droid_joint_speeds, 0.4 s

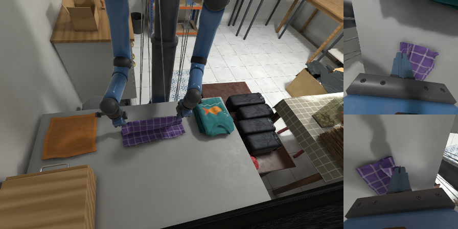R joints -2 4 95 6 -113 -102, 410 -179 70, -24 9 -97, -93 -29 20, 3. L joints -8 -13 113 12 -107 -61, 315 140 69, -16 -18 -97, 93 30 -21, 2. Torso joints 747. Base. Camera 921 42 900, -59 5 -81, -6 99 10

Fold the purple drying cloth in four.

[0.10, -0.09, 0.11, 0.11, 0.00, -0.06, 0.96, 0.00, -0.10, 0.09, 0.04, 0.08, -0.01, 0.97, 0.000, 0.000, 0.000, 0.000]
